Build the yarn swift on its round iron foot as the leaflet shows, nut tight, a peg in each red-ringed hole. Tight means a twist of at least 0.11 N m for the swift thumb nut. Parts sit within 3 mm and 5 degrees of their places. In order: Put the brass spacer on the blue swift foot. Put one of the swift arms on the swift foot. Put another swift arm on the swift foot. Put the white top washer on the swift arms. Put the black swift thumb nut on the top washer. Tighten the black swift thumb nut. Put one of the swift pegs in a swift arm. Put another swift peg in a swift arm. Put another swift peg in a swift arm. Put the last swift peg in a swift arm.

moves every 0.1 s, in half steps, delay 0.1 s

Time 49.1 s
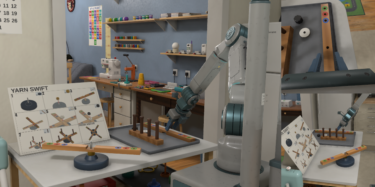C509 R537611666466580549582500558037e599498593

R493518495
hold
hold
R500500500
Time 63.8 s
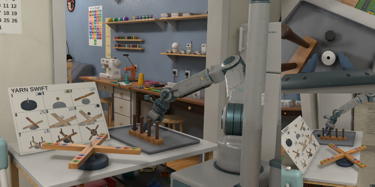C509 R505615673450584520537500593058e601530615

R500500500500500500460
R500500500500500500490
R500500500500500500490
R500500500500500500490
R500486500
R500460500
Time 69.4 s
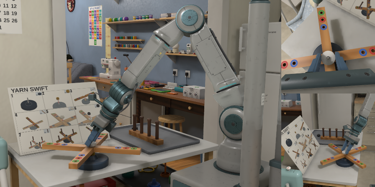C509 R452597562448584513524500597038e543484554

hold
R500502500
R500502500501500498500
hold
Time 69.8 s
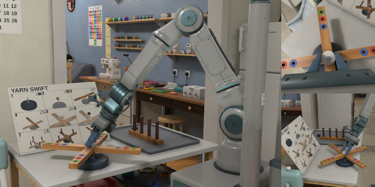C509 R452598561447584513524500597038e543484553

hold
hold
R500502500500500500514
hold
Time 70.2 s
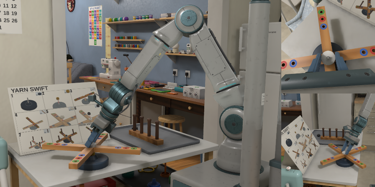C509 R452598561448584513524500597040e543484553

hold
hold
R509488499
R526466495
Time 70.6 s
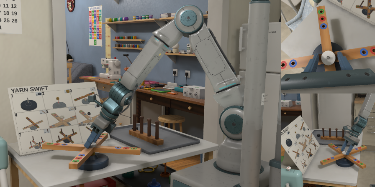C509 R452598561448584513524500597052e543484553

R539442505499506497500
R545428528497518490500
R543428554495528485500
R541436570493532484500
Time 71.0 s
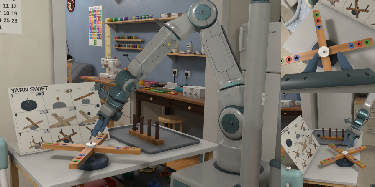C509 R460586565453586517532500595052e554479554

R539446582491532484500
R534456589490534483500
R531466590490534483500
R530474587491534484500
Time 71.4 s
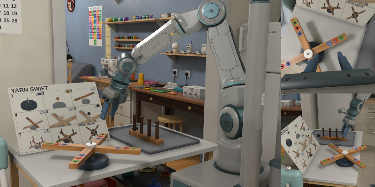C509 R468575582467592520554501584052e563478558

R529482589489534485500
R529486589488534487500
R529492591488534487500
R528496588487534489500
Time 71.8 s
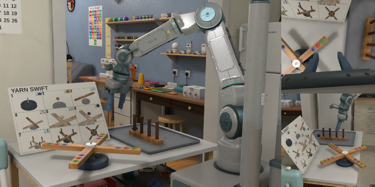C509 R474571601482597518573500569052e563481565

R527502590485534488500
R529506591485534490500e493542568
R528510593484534492500e496548576
R528514599486534492500e498558581
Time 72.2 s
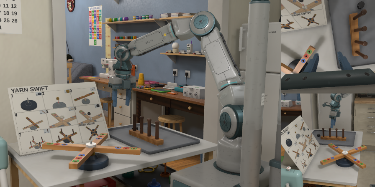C509 R479572619494599510587500549052e561488577

R527520601486532492500e493562577
R527526601487528495500e490566569
R526530603491520496500e495570567
R526534603e497570561
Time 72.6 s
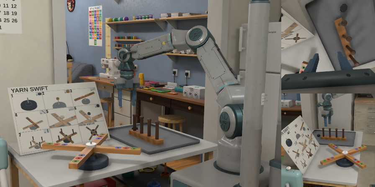C509 R485576640500600501596500528052e559500593

R524538602e495566552
R524540598
R522538591
R520538581
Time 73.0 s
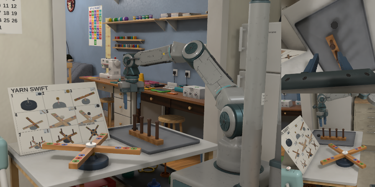C509 R490584662500600499596500527052e558515605

R517534567
R515528555
R512518541
R506510522
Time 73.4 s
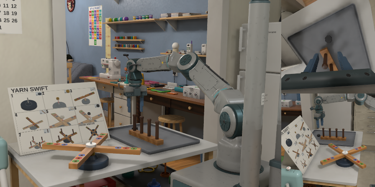C509 R494591676500600500596500527052e553529611

hold
hold
R500498500500502500500
hold
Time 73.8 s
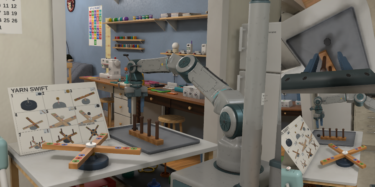C509 R494591677500600500596500527052e553530611

hold
R496524509500500500497
R493552519
R492572520
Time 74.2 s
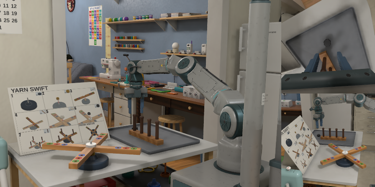C509 R494594678500600500597500526049e552532611

R494574515
R497568507
R499562504
R499548502
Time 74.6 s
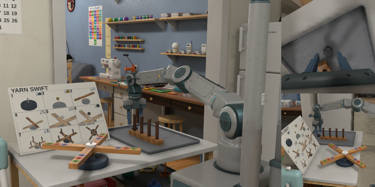C509 R492609681500600500597500526049e549541614

R500536500
R500518500
hold
hold
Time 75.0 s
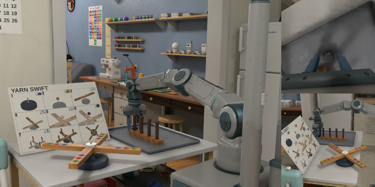C509 R493616681500600500597500526049e549545615

hold
R500500500500500500460
R500500500500500500460
R500500500500500500460
R500500500500500500490
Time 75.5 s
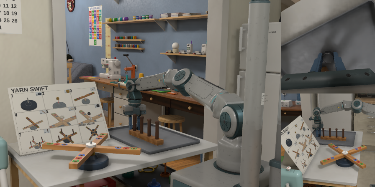C509 R493616681500600500597500526030e549545615

R500500500500500500490
R500500500500500500490
R501486498500498500500
R501460498500492500500
R501430496500482500500
R501408492500468500500
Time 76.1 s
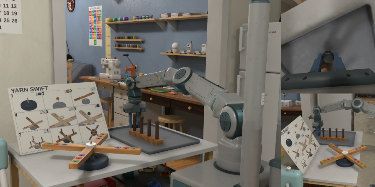C509 R493608680500600500595500532030e550541614

R501398481500458500500
R500396468500454500500
R499402452500450500500
R495410436498448499500
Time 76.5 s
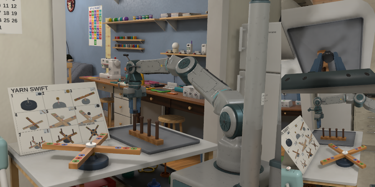C509 R493589676500600501582499557030e552532612

R492424422498446499500
R487440409498444499500
R481458400498442499500
R476472396497442501500
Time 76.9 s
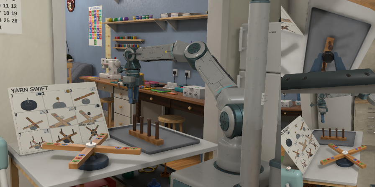C509 R491575659500600501553499585030e560516606

R472484392497442501500e519452469
R469492393500440500500
R465500392500440500500
R464508395498440499500
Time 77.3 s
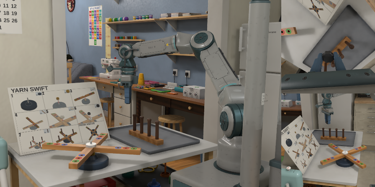C509 R484572633500600501507499600030e564504598

R461512397497440501500
R459514398497440501500
R456518399500440500500
R456520399500440500500
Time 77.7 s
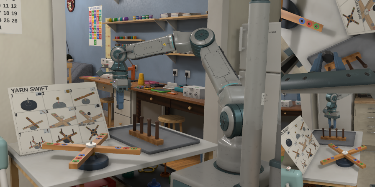C509 R477574614500600500469500595030e563503596

R456522399498442499500
R455524401498444499500
R455526403500446500500
R455528403500446500500
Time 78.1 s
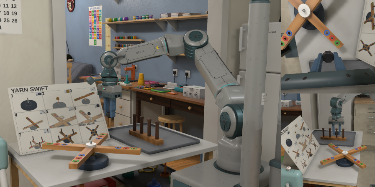C509 R467579593500600500432500574030e555504595

R458528406499450502500
R458528410499454502500
R463526419500460500500
R470524428500466500500
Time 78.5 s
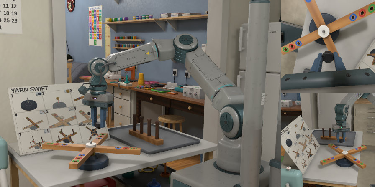C509 R458585574500600500411500545030e544508593

R478524442500472500500
R483522455498478499500
R488516470498486499500
R495508485
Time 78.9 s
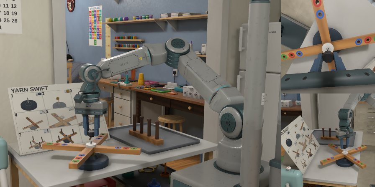C509 R454590562501600500404501527030e536512591

hold
hold
hold
hold
R500502500502500501500
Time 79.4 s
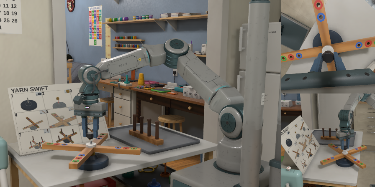C509 R454591561500600500404501526030e535513590

R500504500
R500506500
R502508501
R502510501
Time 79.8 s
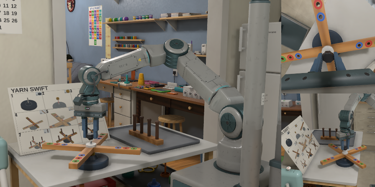C509 R454592561500600500404500526030e534513590

R500510500
R500510500
R500510500
R500514500
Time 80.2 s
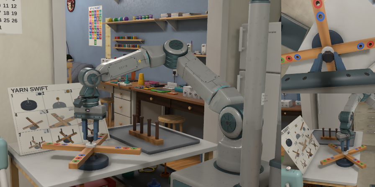C509 R454593561500600500404500526030e534514591

R500512500
hold
R500500500
hold
hold
